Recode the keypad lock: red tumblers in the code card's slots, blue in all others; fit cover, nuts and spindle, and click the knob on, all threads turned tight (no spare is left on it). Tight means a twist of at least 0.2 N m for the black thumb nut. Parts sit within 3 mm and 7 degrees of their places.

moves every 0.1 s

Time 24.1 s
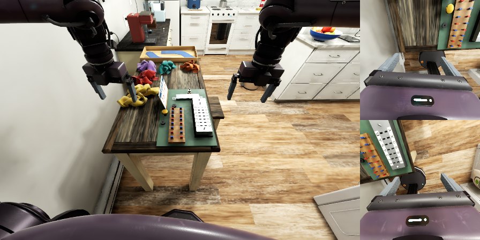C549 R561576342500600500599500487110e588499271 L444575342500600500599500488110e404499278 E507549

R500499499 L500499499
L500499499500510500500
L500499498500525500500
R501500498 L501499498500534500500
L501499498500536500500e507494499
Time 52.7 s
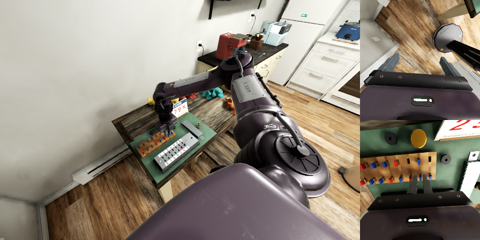C548 R483654360500600500576500565014e546549345 L380575262500600500599500489110e403498189 E458548

R501506499
hold
hold
hold
R501499499500500500486
hold
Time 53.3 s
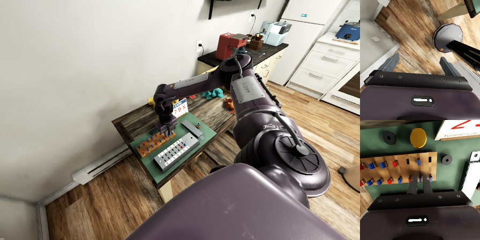C548 R483655360500600500576500565014e546549345 L380575262500600500599500489110e403498189 E458548

hold
hold
R500499499
hold
R500498499
R501492499
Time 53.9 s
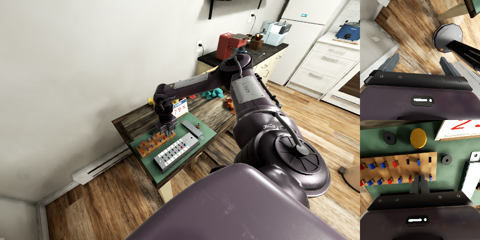C548 R483654360500600500576500565004e546549345 L380575262500600500599500489110e403498189 E458548

R501485499
R501476498
R503471494
R509471485e513486497
R515477475
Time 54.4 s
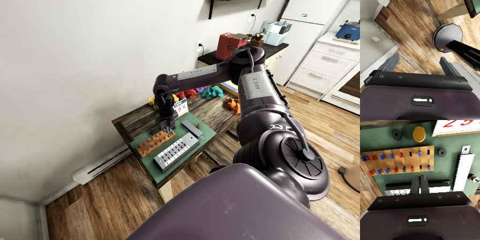C548 R485641356500600500576500565004e552544344 L380575262500600500599500489110e403497189 E458548

R521487466
R524495460
R524500460
R521504464
R515510474
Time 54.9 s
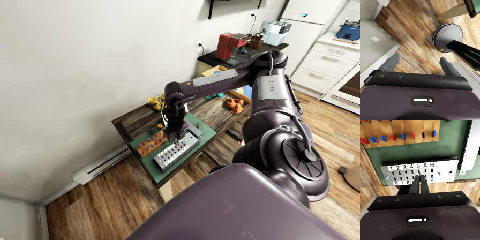C548 R496640337500600500576500565004e564545341 L380574262500600500599500489110e403497190 E458548

R509515484e501504500
R504515493e496501502
R501512497
R501507499
hold
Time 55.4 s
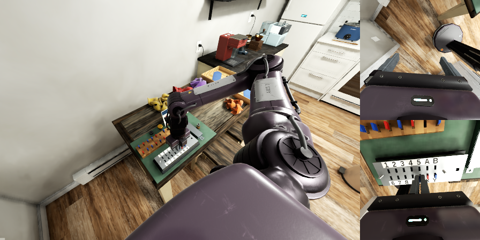C548 R498648334500600500576500565004e565548341 L380576262500600500599500489110e403498189 E458548

hold
hold
R500506499
R500512499500500500510
R500509499
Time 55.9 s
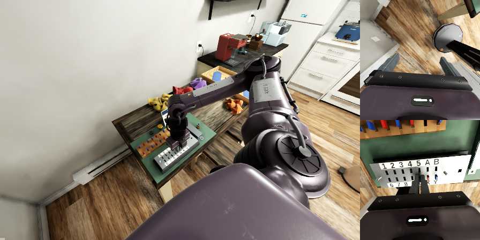C548 R498651334500600500576500565004e564549342 L380576262500600500599500489110e402498189 E458548

hold
hold
R501498499
R501493499
R500488500
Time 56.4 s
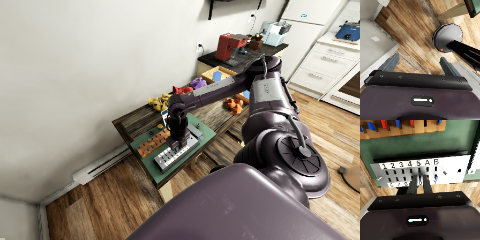C548 R498649334500600500576500565014e564549341 L380576262500600500599500489110e403498189 E458548

R497486503
R492486507
R484491515
R477497523
R473500527e470496507
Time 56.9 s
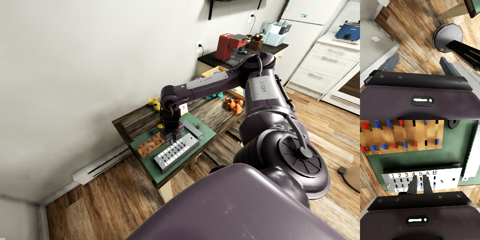C548 R490645342500600500576500565014e559547343 L380576262500600500599500489110e402498190 E458548

R472501529e467496506
R474504528e468500505
R477509524e469502504
R484516516e475508503
R491520509e482511502
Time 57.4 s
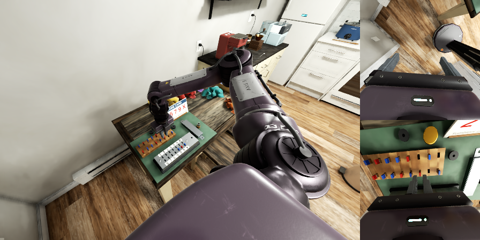C548 R478650355501600499576500565014e544546345 L380575262500600500599500489110e403498189 E458548

R497518503
R501513501
R501507499
hold
hold
hold
